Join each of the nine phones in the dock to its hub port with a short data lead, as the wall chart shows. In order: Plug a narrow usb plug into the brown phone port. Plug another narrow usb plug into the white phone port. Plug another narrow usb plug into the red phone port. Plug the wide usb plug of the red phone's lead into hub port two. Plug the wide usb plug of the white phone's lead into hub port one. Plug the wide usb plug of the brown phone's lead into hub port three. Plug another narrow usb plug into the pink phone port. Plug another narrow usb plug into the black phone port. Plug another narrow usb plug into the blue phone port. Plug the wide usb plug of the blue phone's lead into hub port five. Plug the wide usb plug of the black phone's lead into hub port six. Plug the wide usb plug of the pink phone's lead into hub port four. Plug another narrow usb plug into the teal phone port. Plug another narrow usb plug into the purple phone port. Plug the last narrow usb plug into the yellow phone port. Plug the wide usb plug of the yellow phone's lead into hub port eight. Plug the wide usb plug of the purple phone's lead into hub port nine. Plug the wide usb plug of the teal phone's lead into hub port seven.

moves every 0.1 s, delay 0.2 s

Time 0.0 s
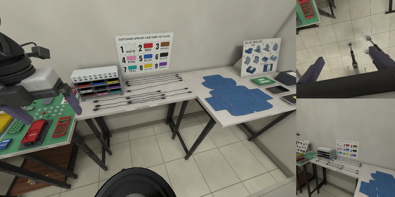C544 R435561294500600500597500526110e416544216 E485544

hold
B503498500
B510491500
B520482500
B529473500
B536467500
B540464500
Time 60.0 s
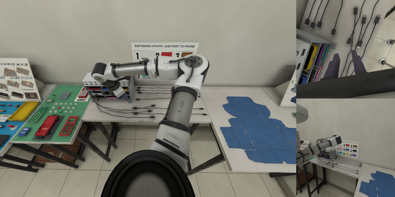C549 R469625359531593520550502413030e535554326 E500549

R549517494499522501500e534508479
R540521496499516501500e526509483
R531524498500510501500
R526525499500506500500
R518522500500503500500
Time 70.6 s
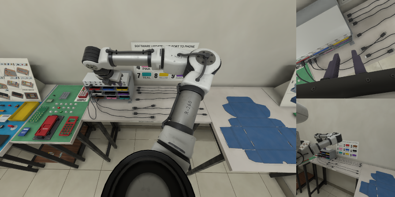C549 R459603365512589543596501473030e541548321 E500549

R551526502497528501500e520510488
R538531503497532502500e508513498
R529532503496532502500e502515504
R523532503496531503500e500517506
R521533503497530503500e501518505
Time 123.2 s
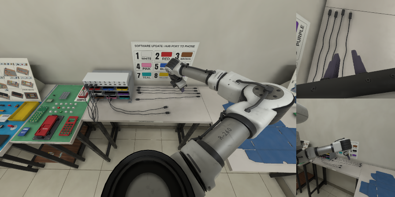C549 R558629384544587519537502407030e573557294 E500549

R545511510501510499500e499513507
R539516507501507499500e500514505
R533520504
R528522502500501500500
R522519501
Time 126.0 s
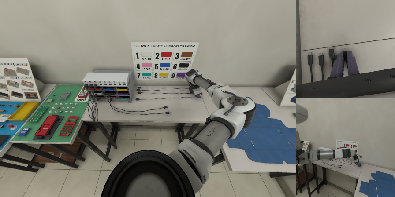C549 R594654389551586504507500400011e571576301 E500549

R497439504501481498500e508462481
R494434508501475497500e507461477
R491435511501471497500e506465476
R489440512502469496500e506472476
R488445513503468496500e506478476
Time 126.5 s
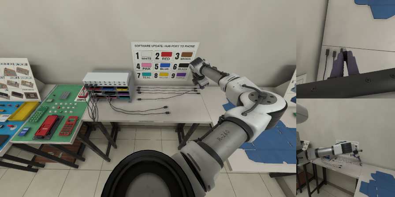C549 R593629391549585518534501406011e575560292 E500549

R487449514504467496500e506484476
R486450514504466496500e505487478
R486451514505466496500e505492481
R485450513505467497500
R485450512505467498500
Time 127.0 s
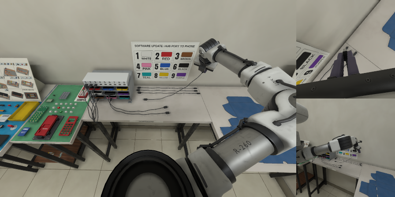C549 R586600398535580548581500441011e577549280 E500549

R484451511506468498500
R485455509506470499500e502508502
R486458507505473499500e499505507
R487459505504475500500e497505512
R487460503504477500500e495503516
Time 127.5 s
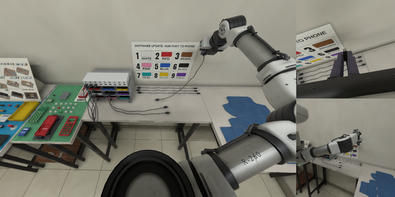C549 R578575404504574567600500494011e579551276 E500549

R487460502504477501500e492500519
R485461500503477501500e488496522
R482467499502477500500e485494524
R478475497501476500500e483494525
R471487495500474499500e484495526
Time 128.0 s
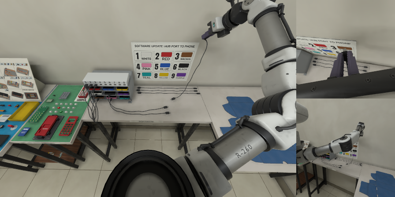C549 R571554406474570567593500537011e576552285 E500549

R464498493498471498500e481497527
R456512491496469496500e482502526
R451523490496468494500e484506524
R445528490496470493500e487509521
R442527491496473493500e487509519
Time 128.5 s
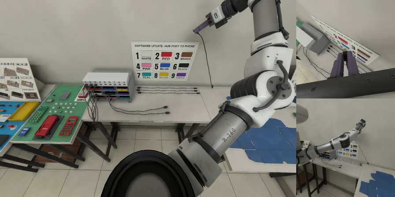C549 R554549402447572545564499577011e567550298 E500549

R437522494497481494500e491508514
R435516497498489496500e493507510
R434511499499495497500e493505509
R434510499499499498500e493502508
R435513497499503498500e495502506
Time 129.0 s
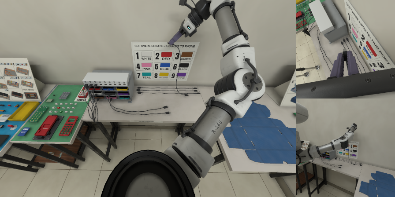C549 R523561398443580518529499596011e562554307 E500549

R437517492499505498500e497503505
R441524486499508498500e503504498
R446531479499512498500e507502494
R451535475499514498500e508500492
R453536472499515498500e505495493
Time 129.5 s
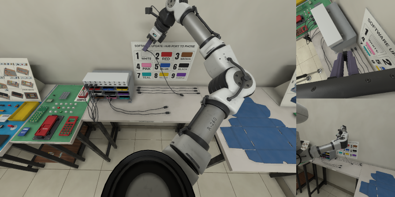C549 R490569395447583519533499594011e560555309 E500549

R454537472498515498500e500492497
R454538471498516499500e493486501
R454538473498517499500e486481506
R455540474498519498500e480489515
R454541477499523499500e471495524
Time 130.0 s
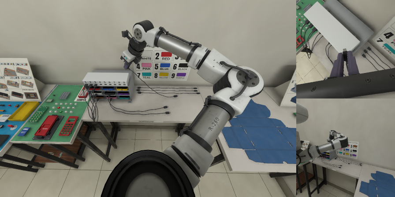C549 R465588381457585530557499582011e561552307 E500549

R455541481499527499500e462504532
R460538487499531500500e455509535
R467534493500532500500e449508533
R474530498501530500500e452503526
R479526500501526500500
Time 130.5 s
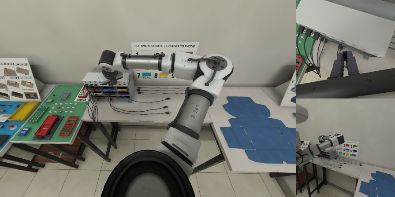C549 R442609370475586544586499550011e544551320 E500549

R485524504501521500500
R489523507500518500500
R493520509500514500500
R496516508500510500500
R498509505500506500500
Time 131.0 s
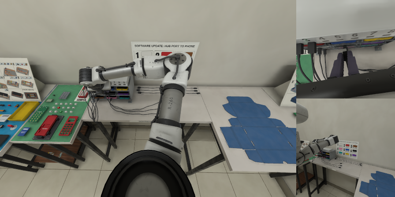C549 R431623371497585552600499509011e522555331 E500549

hold
R500500500
hold
hold
R500499502
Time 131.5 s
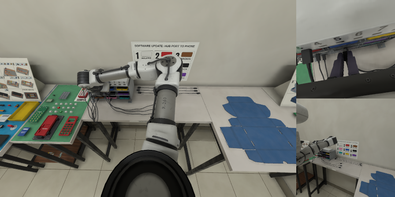C549 R430627373502585552600499498011e518558333 E500549

R500498504
R500498505e500495499
R500499504e501496499
R500500504
R500500504
R500500504
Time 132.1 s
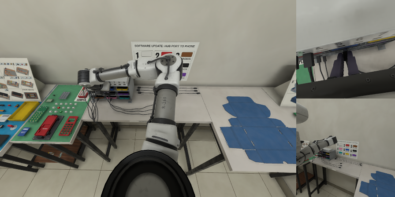C549 R430627375502585552600499499011e517557333 E500549

R500500505
R500500506
R501500507
R500500507
R500500509
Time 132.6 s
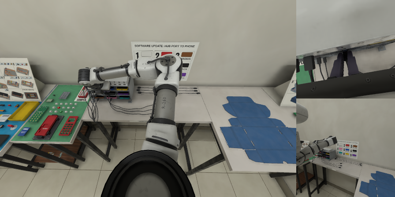C549 R430627377502586551600498499011e517557333 E500549

R500500509
R500500508
R500500510502500501500
R500500512
R501500513
